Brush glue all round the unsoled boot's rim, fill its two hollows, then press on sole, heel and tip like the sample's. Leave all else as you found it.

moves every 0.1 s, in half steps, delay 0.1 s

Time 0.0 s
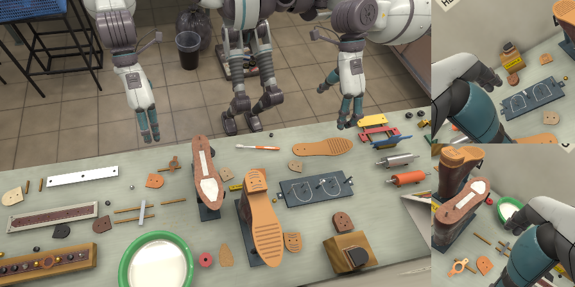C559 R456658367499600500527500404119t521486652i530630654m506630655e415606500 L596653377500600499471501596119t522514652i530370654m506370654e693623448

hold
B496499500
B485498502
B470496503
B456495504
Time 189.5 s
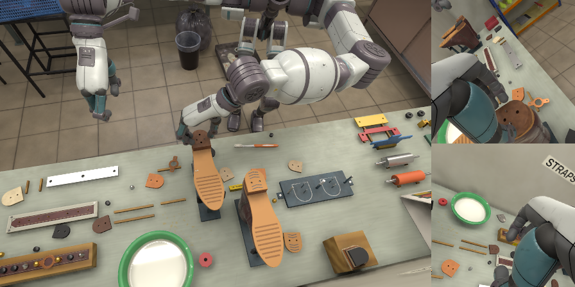C559 R437633358500600500493500400030t524524633i524593635m509554592e418626485 L495665356501600494598500519039t522473653i530413654m506415655e620639407

Lt500496500i500504500m500505500
L500500500503500500500t500495500i500504500m500505500
L500500500504500499500t500495500i500504500m500505500
Lt500495500i500504500m500505500
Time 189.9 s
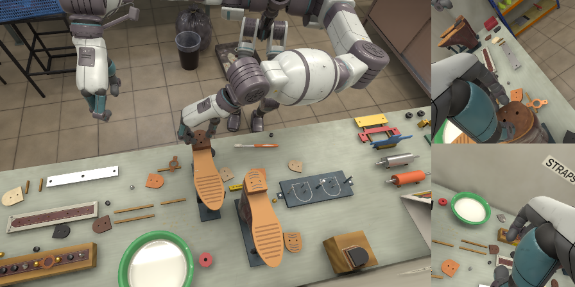C559 R437633358500600500493500400030t524524633i524593635m509554592e418626485 L495665356501600497598500519028t521468653i530418654m506421655e619639407

L498500501503500500500t500495500i500504500m500505500
L500502500t500495500i500504500m500505500
Lt500495500i500504500m500505500
L502504499t500495500i500504500m500505500
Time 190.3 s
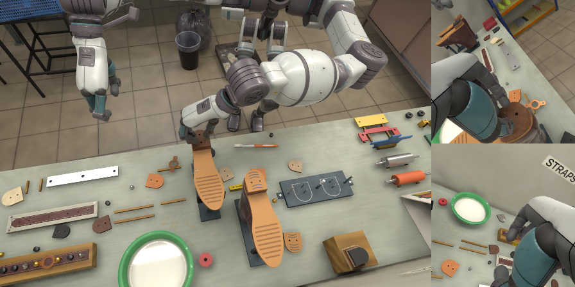C559 R437633358500600500493500400030t524524633i524593635m509554592e418626485 L494665357501600499598499519016t522462653i530423654m506428655e618639407

Lt500495500i500504500m500506500
L500504500t500495500i500504500m500505500
Lt500495500i500504500
L500504500t500495500i500505500
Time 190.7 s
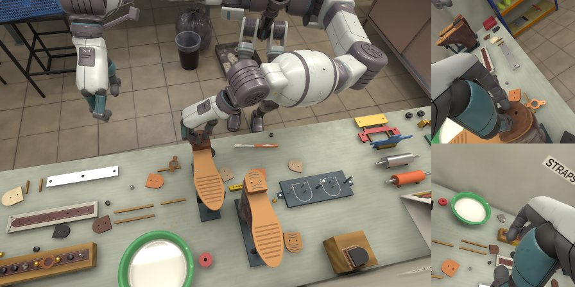C559 R437633358500600500493500400030t524524633i524593635m509554592e418626485 L494666356501600499598499519006t522457653i530427654m506434655e618640407

L500510500t500495500i500505500
L498516501t499500500i500505500
L498522501t500496498i500502499m500502499
L497528500t501494498i500502499m500503499
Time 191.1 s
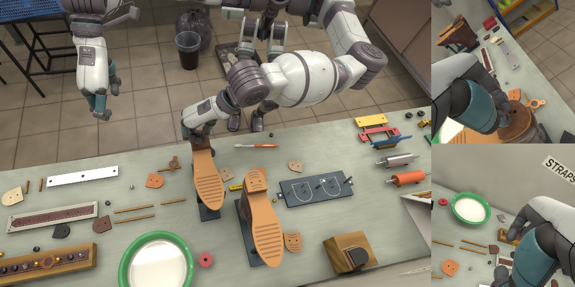C559 R438633358500600500493500400030t524524633i524593635m509554592e418626485 L495666357501600499598500519000t521451653i530434655m506436655e618640407

L499532498i500502498
L497536497503500500500t502494498m500502499
L495540497t502494499i500503499
L495542497t502494498i500504498
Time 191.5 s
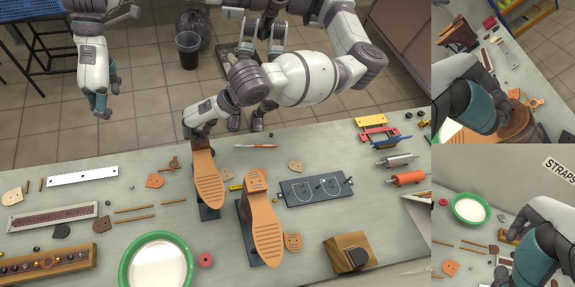C559 R438632359500600500493500400030t524524633i524593635m509554592e418626485 L495667358501600499598500519000t520448652i530434654m505437654e619641407

L492544497t502493498i500505498m501502499
L493546495t503493498m501503499
Lt503492497i499505498m501503498
L492548494t503491497i499506498m500504498
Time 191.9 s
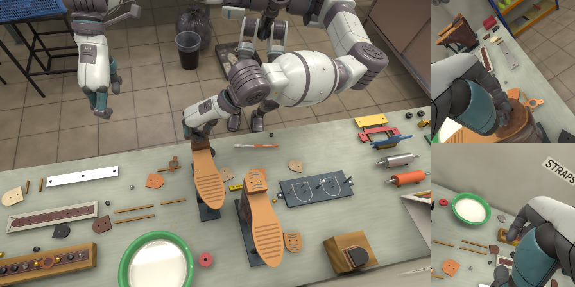C559 R438632359500600500493500400030t524524633i524593635m509554592e418626485 L495667358501600499598500520000t519447651i530434653m506437654e619641407

L490548495t503490497
Lt504490497i500507498
Lt504489496i500507497
hold
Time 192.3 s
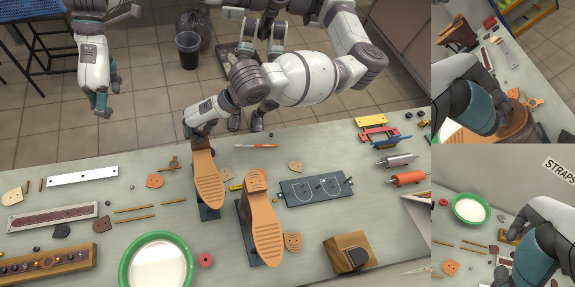C559 R438632359500600500493500400030t524524633i524593635m509554592e418626485 L495667358501600499598500520000t519447651i529435653m506438654e619641407

L490548495t504488496i500507497m500504498
Lt504487495i500507497
Lt504486495
Li500508497
